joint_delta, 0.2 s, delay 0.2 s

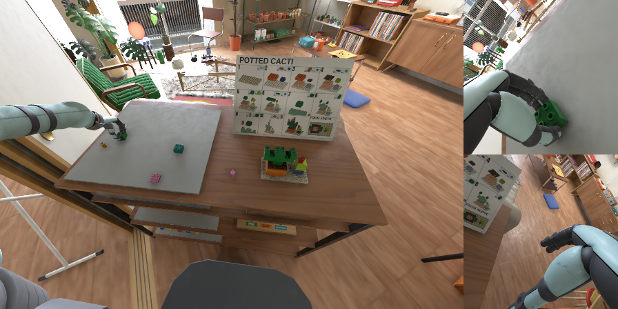R joints 112 97 -66 107 -132 124 -164, 448 -367 378, -8 3 -100, 90 -42 -8, 81, tips 13 -10 103, 18 89 104, 3 90 105. L joints 86 81 -111 66 120 -26 15, 585 549 27, 0 0 -100, -98 -18 0, 31, tips 13 -16 105, 20 -60 105, 5 -60 105. Torso joints 230. Base. Head 7 43. Camera 148 11 499, 62 9 -78, 12 -99 -2

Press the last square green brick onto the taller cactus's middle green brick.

Rt500500500 L509507499507496493506483t500489498i500506499m500506499 B500500500 E500500
